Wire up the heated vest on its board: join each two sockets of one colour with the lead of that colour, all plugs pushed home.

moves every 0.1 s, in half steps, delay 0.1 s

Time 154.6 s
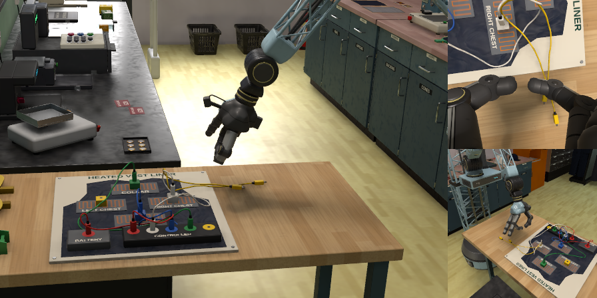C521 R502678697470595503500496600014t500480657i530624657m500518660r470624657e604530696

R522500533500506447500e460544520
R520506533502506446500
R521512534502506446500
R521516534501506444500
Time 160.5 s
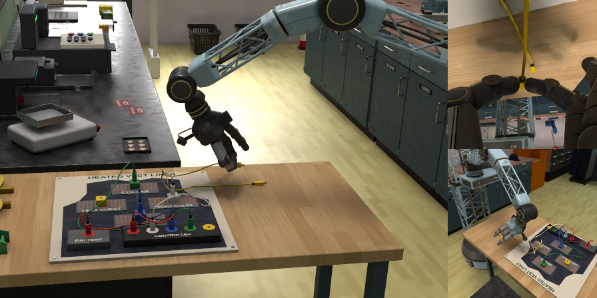C521 R511686713550586506503491600006t500484657i530595676m500513660r470594676e578570701

R426418465496494538500m500489494e532428493
R414434459496492545500e532434493
R408450457494490549500t500507496m500487493
R402464456494490552500t500508496m500485492
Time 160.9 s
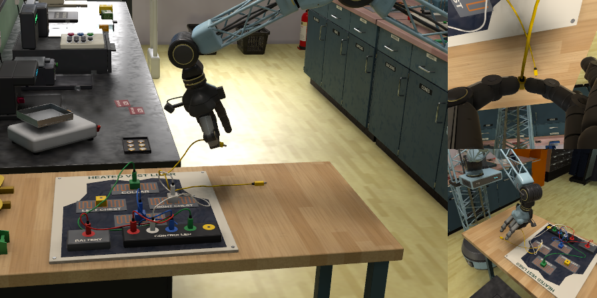C521 R495670705524597505500495600006t500484657i530594676m500513660r470594676e585556699

R402472456494492555500t500510495m500483490
R401482455494492555500t500511494m500482489
R399488456494492555500t500512493m500480487
R399498456494492555500t500513493m500479487
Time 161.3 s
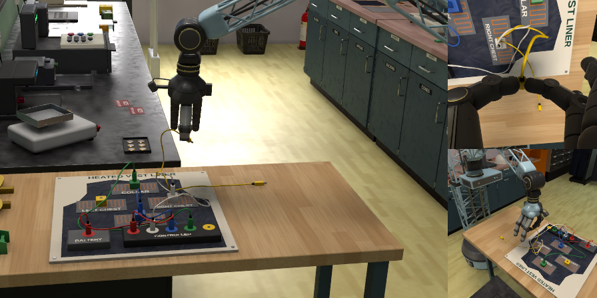C521 R473664695486599500494499600005t500484657i530594676m500513660r470594676e588550697

R400502457495492556500
R400508457495492556500
R401518455493490558500
R399530456493490558500
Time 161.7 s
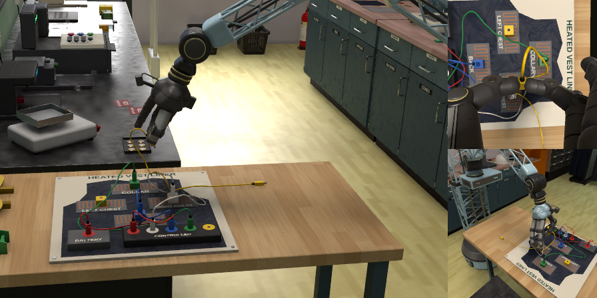C521 R450664685450586494488500599005t500484657i530594676m500513660r470594676e586553697

R403540461494492555500
R415552464495494546500
R430564470494494539500
R456568481496496528500
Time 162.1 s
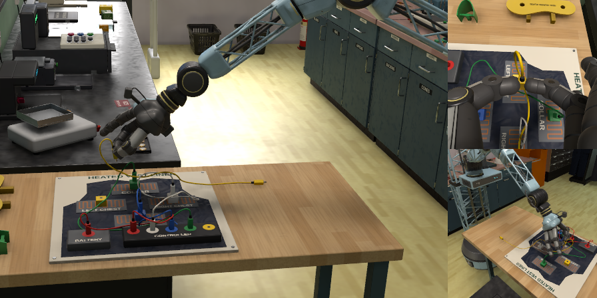C521 R430672676424564487482498598005t500484657i530594676m500513660r470594676e578569699

R478564491498498517500
R495546496
R498530501t500511494m500481488
R500516503t500507496i500498501m500486492r500498501
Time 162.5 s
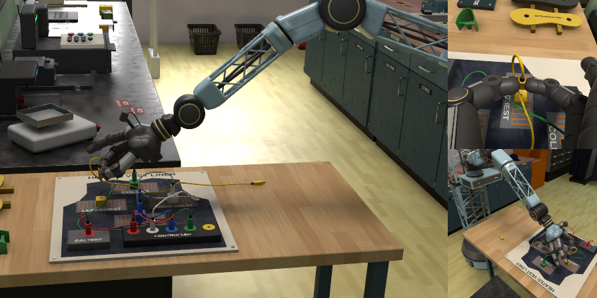C521 R425683674418556485481498598005t500484657i530594676m500513660r470594676e575579701

Rt500505497m500490494
Ri500499501r500499500
hold
Ri500501500r500501499
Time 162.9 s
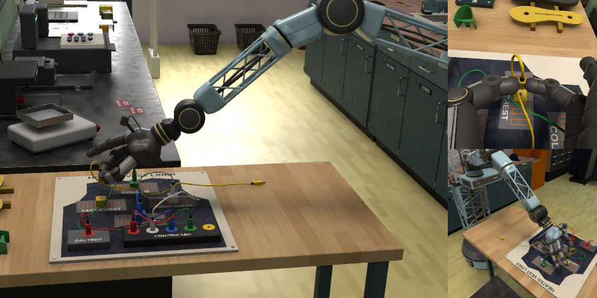C521 R425685674418556485481498598006t500484657i530594677m500513660r470593677e575579701

hold
R500508500
R500516500
R500524500
R501526502
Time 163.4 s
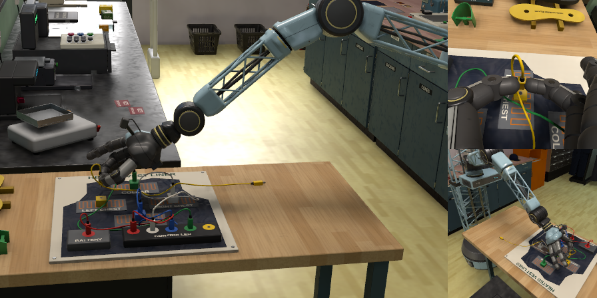C521 R425688674418556485481498598006t500484657i530594677m500513660r470594676e574582701

R501524502e495516496
R500522500e495516496
R500518500e496514498
R501514502e497510500
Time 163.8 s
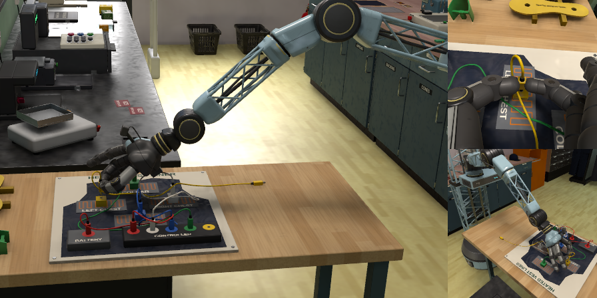C521 R425693674418556485481498598006t500484657i530594677m500513660r470594676e573585701

R500508500e498506501
R500506500e498506501
R498506501e498506501
R500508500e499506498
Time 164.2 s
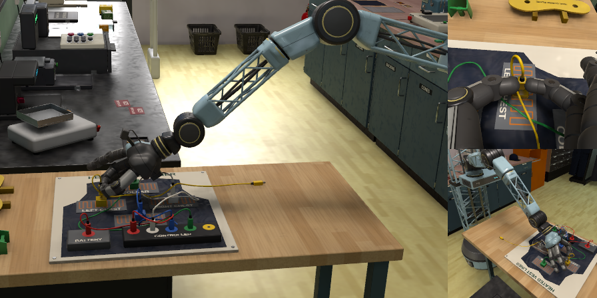C521 R425694674418556485481498598006t500484657i530594677m500513660r470594676e573586701

hold
Rt500506497m500488494r500501500
Rt500508496m500486493
Rt500509495m500484491
R500504500t500511494m500481489
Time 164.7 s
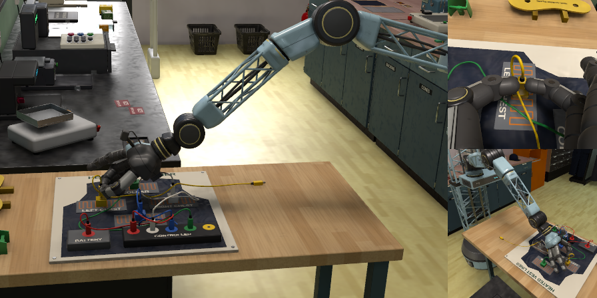C521 R425695674418556485481498598006t500484657i530594677m500513660r470595676e573586700

R500506500t500512494m500480488
R500510500t500513493m500479487
R500514500
R500516500
R500518500
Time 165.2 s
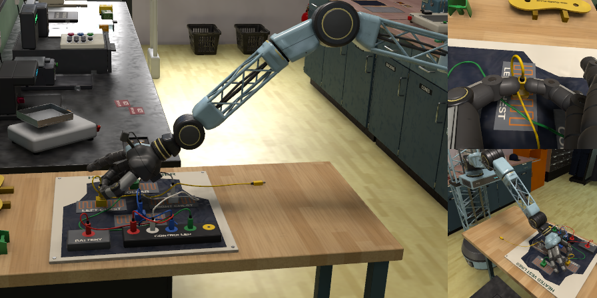C521 R425696674418555485481498598005t500484657i530594677m500513660r470595676e572587700

R499522498
R497526500
R497524500
hold
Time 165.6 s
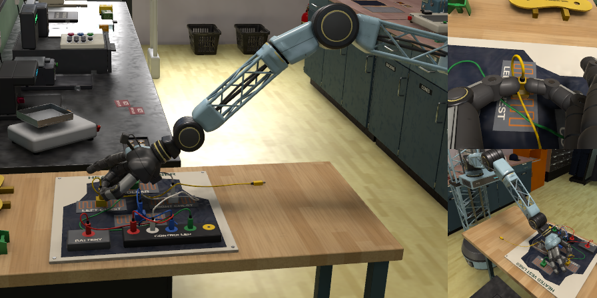C521 R425697674418555485481498598005t500484657i530594677m500513659r470595676e572589700

hold
R500512500t500511495i500503498m500481489r500503499
R500502500t500505498i500515492m500490495r500514493
R497500500t500498500i500521488m500501499r500521487
R500500500t500496501i500522487m500505500r500524484
